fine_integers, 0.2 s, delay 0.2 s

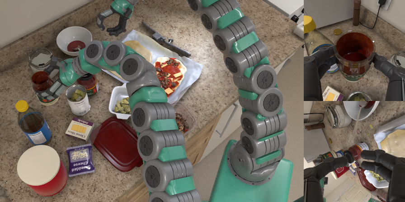R 735 -393 187, 40 62 -68, -47 -49 -73, 23, tips 0 -21 129, 12 19 130, -12 20 131. L 805 -82 205, 74 41 -53, 49 -87 0, 60, tips 0 39 145, 12 -37 146, -12 -39 147. Camera 280 338 1071, 17 -50 -85, -92 -38 4
73492,-39251,18720,-21840,8004,-2207,2281,0,-2054,12925,1151,1918,13028,-1152,1957,13075,80509,-8211,20459,-24690,-6423,-13758,5981,0,3896,14502,1152,-3667,14630,-1151,-3923,14657

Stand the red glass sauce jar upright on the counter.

73487,-39269,18735,-21835,8012,-2191,2300,0,-2054,12928,1151,1893,13070,-1152,1968,13068,81908,-8486,18816,-25564,-4840,-14164,4530,0,280,13330,1151,-682,13829,-1152,-815,13930
